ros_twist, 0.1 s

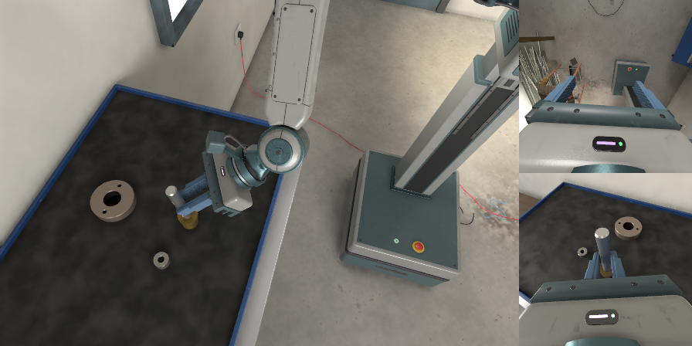R 595 -686 89, 40 -71 -58, -87 -50 2, 18. L 451 378 237, 0 0 -100, 0 -100 0, 110. Camera 817 -507 635, -50 -11 -86, -27 96 4

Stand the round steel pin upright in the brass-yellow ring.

right_twist: {linear: {x: -0.011, y: 0.014, z: -0.022}, angular: {x: -0.15, y: -0.12, z: 0.08}}
right_gripper: {position: 0.000}
left_twist: {linear: {x: 0.000, y: 0.000, z: 0.000}, angular: {x: 0.00, y: 0.00, z: 0.00}}
left_gripper: {position: 0.110}
